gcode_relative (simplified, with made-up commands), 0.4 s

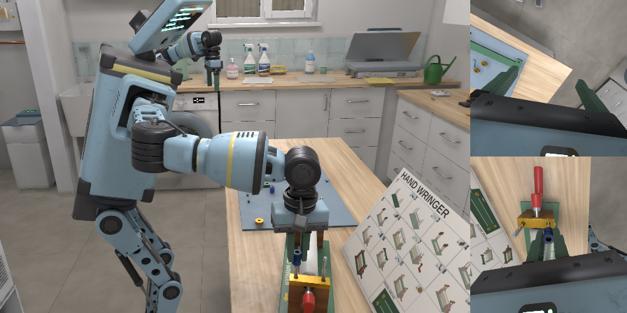R 278 -746 180, 0 -1 -100, -97 25 0, 18. L 388 304 335, 0 0 -100, 0 100 0, 110. Base. Camera -57 -1338 689, 29 88 -38, 95 -32 -1

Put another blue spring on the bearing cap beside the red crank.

T1 G91 G1 X0.1 Y-0.1 Z-5.2 A0.0 B0.0 C0.0 S0.0
